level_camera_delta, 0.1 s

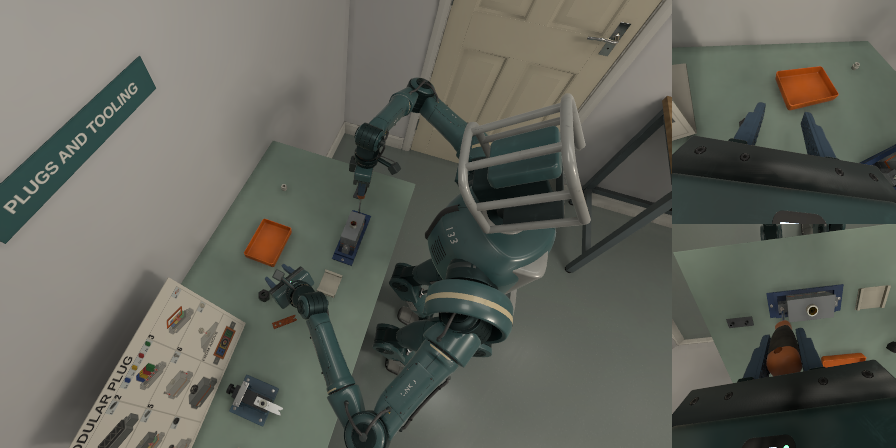R 97 881 651, 0 100 -2, -24 -2 -97, 33. L -156 973 398, -54 57 62, 75 -1 66, 50. Base. Camera 1096, 1 86 51, 100 -2 0

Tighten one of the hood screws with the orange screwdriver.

R500508501500497500467 L500500500500500500501 B500500500
